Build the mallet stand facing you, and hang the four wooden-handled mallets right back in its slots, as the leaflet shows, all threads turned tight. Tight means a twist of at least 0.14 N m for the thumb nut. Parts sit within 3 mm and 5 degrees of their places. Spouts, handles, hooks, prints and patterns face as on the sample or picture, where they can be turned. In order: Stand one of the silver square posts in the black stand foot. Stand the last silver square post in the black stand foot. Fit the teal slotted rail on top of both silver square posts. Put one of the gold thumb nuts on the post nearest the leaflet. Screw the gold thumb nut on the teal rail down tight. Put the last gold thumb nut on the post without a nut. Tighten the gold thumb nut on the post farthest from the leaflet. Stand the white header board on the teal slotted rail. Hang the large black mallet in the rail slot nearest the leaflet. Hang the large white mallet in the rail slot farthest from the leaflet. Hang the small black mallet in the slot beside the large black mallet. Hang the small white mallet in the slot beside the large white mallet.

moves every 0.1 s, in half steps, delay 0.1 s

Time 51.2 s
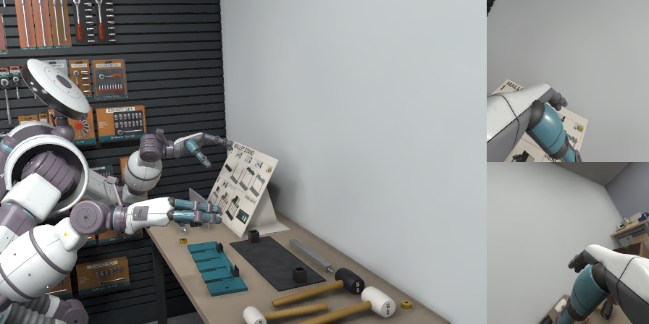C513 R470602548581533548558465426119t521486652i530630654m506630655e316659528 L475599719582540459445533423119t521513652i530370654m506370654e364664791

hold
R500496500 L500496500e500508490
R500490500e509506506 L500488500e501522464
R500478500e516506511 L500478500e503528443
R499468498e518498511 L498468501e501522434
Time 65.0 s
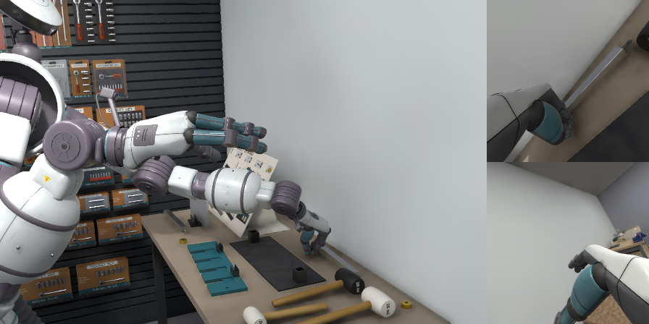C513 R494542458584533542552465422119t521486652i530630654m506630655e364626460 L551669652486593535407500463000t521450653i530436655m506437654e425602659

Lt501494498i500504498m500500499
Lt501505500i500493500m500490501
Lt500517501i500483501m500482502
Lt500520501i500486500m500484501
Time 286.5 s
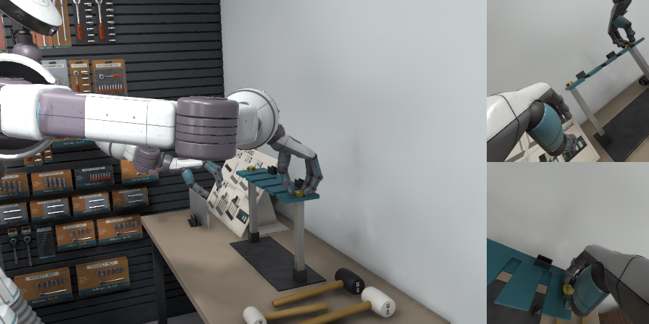C513 R537602605500600501599500516024t517536652i531580654m505581654e482539488 L468625698556583506418556490034t521469653i529415654m506415654e328549749

Rt503495502i499504501
Rt502499500i499500500
Rt501501500i500498500
hold
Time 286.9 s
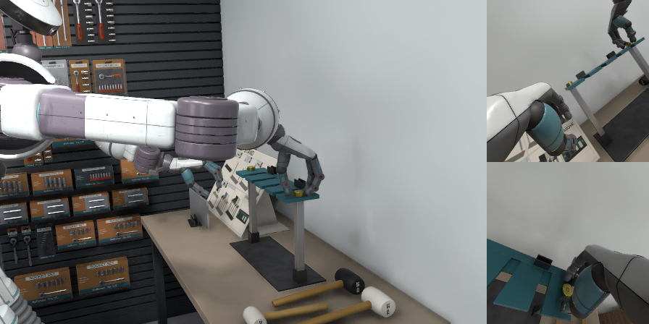C513 R537602605500600501599500516034t521531653i530586655m506585654e482539488 L468625698556583506418556490034t521469653i529415654m506415654e328549749

hold
R500492500 L496500511497500502500t500499500m500501500
R500484500 L492502526495498506500t500501500m500499500
R499470498 L484502552493496510500t501491498i500504499m500502499
R498462494502500499500 L476504572489494516500t500499500i501500500m500501500
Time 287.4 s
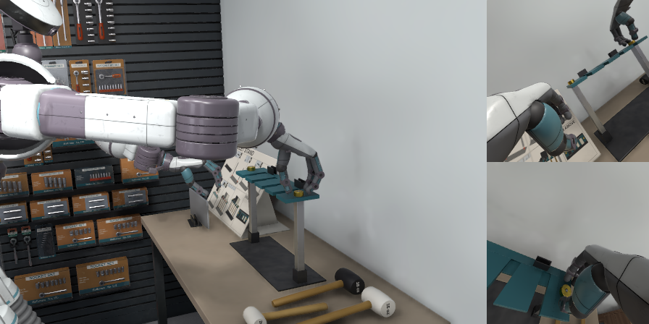C513 R537600605500600501599500516034t521531653i530585655m506585654e482538488 L467626702552585504416553487032t522468653i529415654m506415654e325547749

R495466479502498493500 L469504595485492521500t500498501i500503501m500503501
R490482460504494485500 L465504608482490523500t500491498i500506499m500503500
R484508442506490478500e462506419 L464504609481490524500t500501500i500499500m500500501
R479528431508486474500 L466502605482490523500t500502500i500499500m500501500
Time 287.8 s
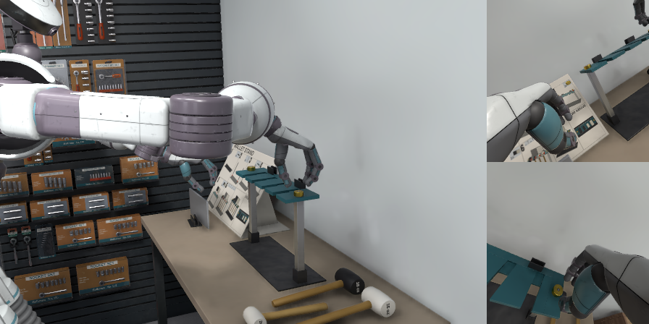C513 R536595599509600503598490520034t521531653i530585655m506585654e478538478 L459627722539592497411538476021t522461652i530420654m506418654e314540749

R471538434508486474500 L470502597484492522500i500498501m500499500
R470540445509484476500 L472504590485492521500e484472499
R468540454511484477500 L474504586487492520500
R467542459509482478500 L474504586487492520500
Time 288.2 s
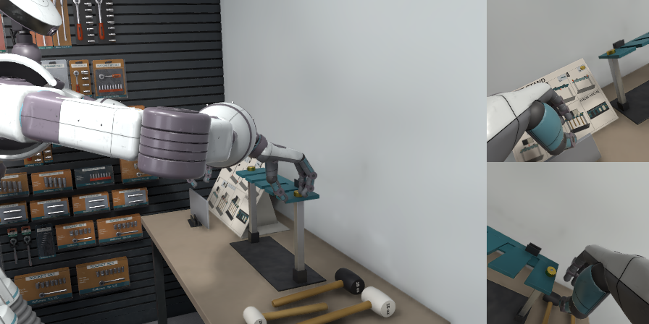C513 R530603587526596511592472529034t521531653i530585655m506585654e467543461 L453627740528595489408523468028t522466653i530418655m506417654e310535748

R464542462509482478500 L473504585486494518500
R463546463509480478500 L474504582486494518500
R459556461511478477500e440520440 L471506586486492518500
R457566462511474474500e439518441 L474510582486492518500
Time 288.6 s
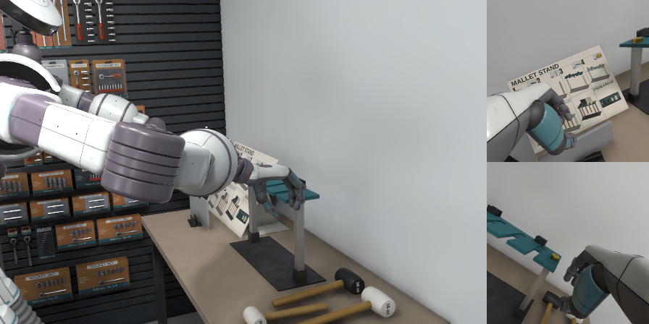C513 R523611580538590521581456538034t521531653i530585655m506585654e456547449 L448628757517597480408509462028t522466653i530418655m506417654e309534748

R458568467511474477500 L479520563489494516500
R465562473510478483500 L488526541494496509500
R479546481509484488500 L495530516498498504500
R489530488505490494500 L498528504
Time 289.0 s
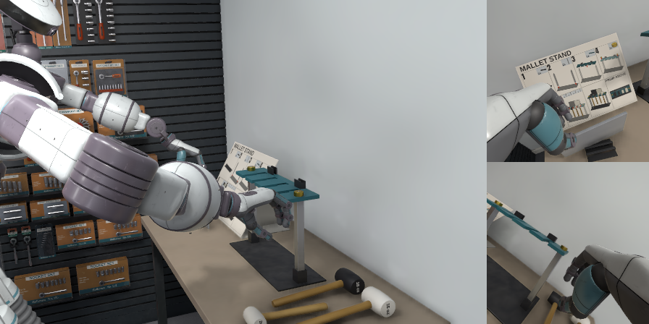C513 R517623575546583532568444547034t521531653i530585655m506585654e446551441 L444633766511596475409500459028t522466653i530418655m506417654e312534749

R495512494 L502520499
R499504498 L500512500
L500506500
hold
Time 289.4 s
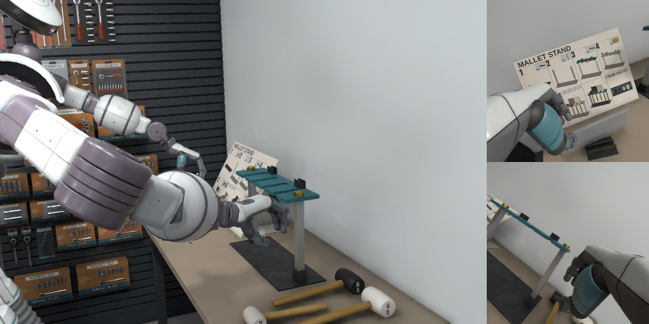C513 R516625574546582534567443548034t521531653i530585655m506585654e445552440 L444635766511596475409500459028t522466653i530418655m506417654e313534749

hold
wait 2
L500506500
L500514500
L502528499
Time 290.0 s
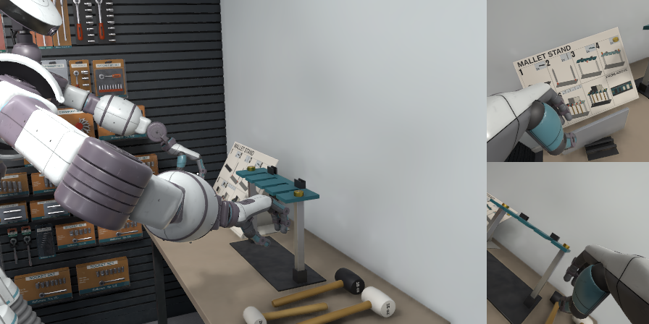C513 R516625574546582534567443548034t521531653i530585655m506585654e445552440 L444637766511596476409500459028t522466653i530418655m506417654e314534749

L504536499
L504544499
L503544500499502498500
L500536500
